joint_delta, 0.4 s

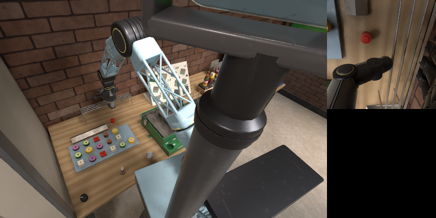R joints -21 48 -6 92 6 32 0, 793 213 132, 13 2 -99, 97 20 13, 49, tips 0 8 163, 30 81 178, 0 80 178, -30 81 178. Torso joints 594. Base. Camera -126 310 947, 63 -37 -68, -43 -90 9

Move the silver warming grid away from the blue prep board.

R569503505499509497428485t500512491i500493501m500490502r500493502 B500500500
